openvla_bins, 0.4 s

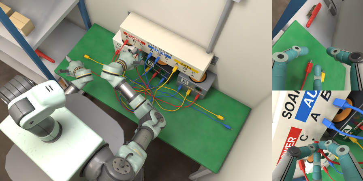R 9 -187 1315, 50 -47 72, -26 71 65, 4, tips 0 -4 145, 10 4 147, -14 6 146. L -371 -153 1485, -49 -37 79, -39 -72 -58, 45, tips 0 30 146, 27 -15 147, -26 -15 146. Base. Camera 1372, -3 -38 -93

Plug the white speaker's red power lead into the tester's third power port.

130 125 129 128 128 128 0 128 128 128 128 128 128 128 128 128 128 128 128 128 128 128 81 128 128 128 128 128 128 128 128 128 128 128 128
